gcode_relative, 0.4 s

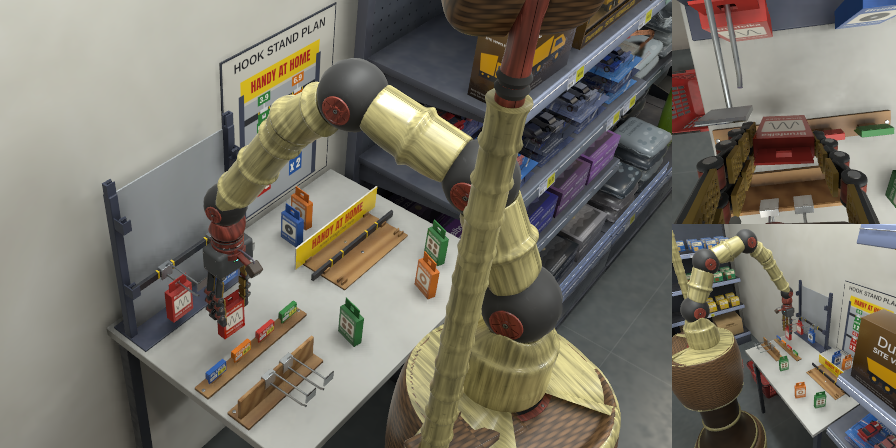R 548 256 142, 0 -1 -100, 25 -97 1, 57. Camera -554 788 1447, 61 -44 -66, -54 -84 6

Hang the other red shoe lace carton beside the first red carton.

G91 G1 X19.0 Y33.0 Z-8.9 A-0.3 B0.2 C3.5 S55.1
